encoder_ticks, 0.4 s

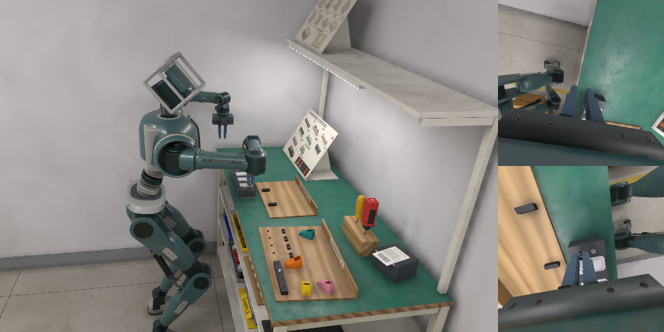R joints 92 22 -97 105 -90 84 -5, 401 -33 80, 0 0 -100, -100 2 0, 8. L joints 133 82 -119 130 -77 97 -45, 318 329 181, 0 0 -100, 100 -3 0, 16. Torso joints 339. Base. Camera -18 -1766 997, 21 88 -42, 98 -21 5
3090,2298,949,3244,1020,3002,1986,8,3566,2981,689,3522,1174,3149,1537,16,339,0,0,2048

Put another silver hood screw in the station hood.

3080,2297,942,3241,1008,2993,1984,5,3566,2981,689,3522,1174,3149,1537,16,339,0,0,2048
